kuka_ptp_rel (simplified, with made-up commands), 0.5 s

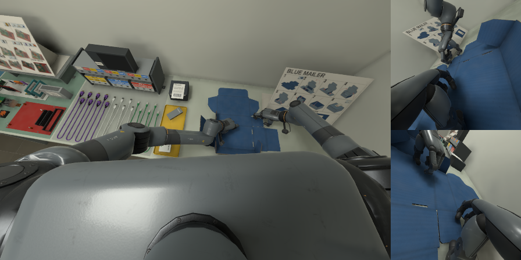R joints 4 54 -25 67 111 -44 -84, 445 -440 802, 6 7 -100, 69 72 9, 29, tips 16 15 108, 27 77 109, 6 44 75, -13 40 67. L joints 38 4 -97 60 -5 -19 61, 388 -220 807, 6 -13 -99, -45 88 -15, 30, tips 17 -14 108, 27 -77 109, 6 -44 75, -13 -40 66. Torso joints 839. Base. Head -3 69. Camera 104 -3 1568, 36 -2 -93, -5 -100 0

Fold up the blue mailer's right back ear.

R: PTP_REL {A1 -3.23, A2 5.35, A3 0.36, A4 10.06, A5 -0.81, A6 2.04, A7 7.13}
R: GRIP(27.7)
R: SET_thumb({thumb_x 1.5, thumb_y 0.4, thumb_z 0.1})
L: PTP_REL {A1 0.02, A2 -0.06, A3 -0.01, A4 -0.14, A5 0.05, A6 0.09, A7 0.00}
L: GRIP(36.8)
